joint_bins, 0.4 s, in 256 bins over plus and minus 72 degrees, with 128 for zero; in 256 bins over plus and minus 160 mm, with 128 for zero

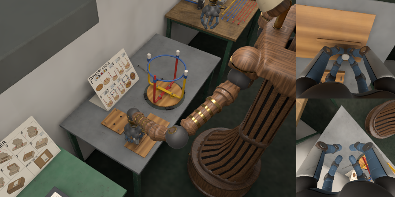R joints 83 88 -84 119 91 -96 -52, 539 -473 389, 0 0 -100, 4 100 0, 40, tips 0 -30 179, 30 0 179, 0 30 179, -30 0 179. L joints 77 76 -119 95 72 -63 -13, 557 531 35, 0 0 -100, -78 62 0, 21, tips 0 20 179, 20 0 180, 0 -21 180, -21 0 179. Torso joints 383. Base. Camera -38 1306 1579, 35 -55 -75, -84 -54 1

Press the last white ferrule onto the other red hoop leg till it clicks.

128 128 128 128 128 128 128 53 128 128 128 128 128 128 128 128 128 128 128 128 129 130 130 132 129 126 129 3 128 107 111 99 128 101 128 158 102 157 128 102 128 128 128 128
